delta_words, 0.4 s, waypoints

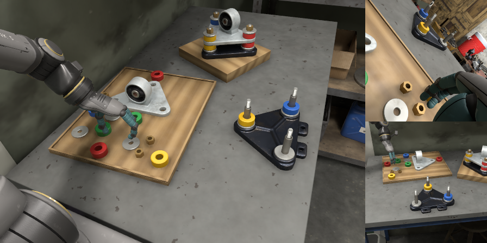R -173 447 468, 0 100 1, 98 0 -20, 51, tips 13 8 104, 20 71 105, 5 71 105. Base. Camera 516, -4 67 74, 100 6 0

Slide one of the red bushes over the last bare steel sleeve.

R left 54 down 20 near 12 cw 5 open 1t500500500i500500500m500500500 B500500500
